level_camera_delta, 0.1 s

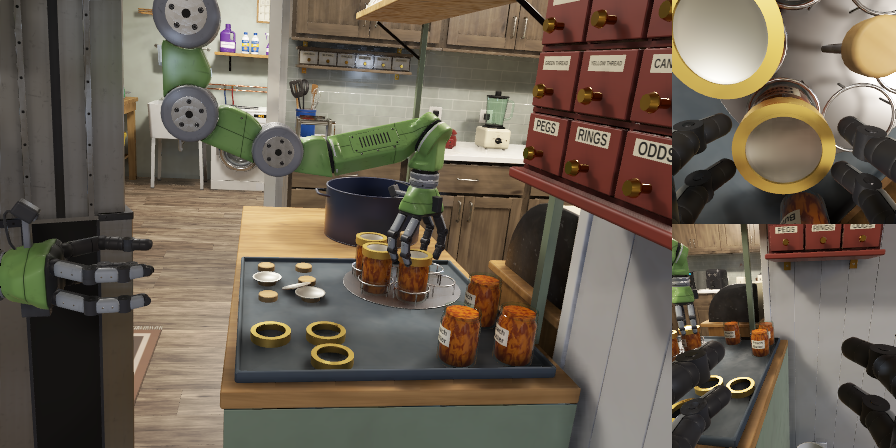R -227 259 661, 96 0 26, 26 0 -96, 81, tips 18 -49 147, 18 48 146, -18 48 146, -18 -49 147. L 196 372 1145, 0 100 0, 76 0 65, 73, tips 19 45 146, 18 -44 146, -18 -44 147, -18 44 147. Base. Camera 485, 2 27 96, 100 -7 0

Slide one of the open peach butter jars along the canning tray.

R500500500500500500501t500500500i500500500m500500500r500500500 L499496500500500500499t500500500i500500500m500499500 B500500500
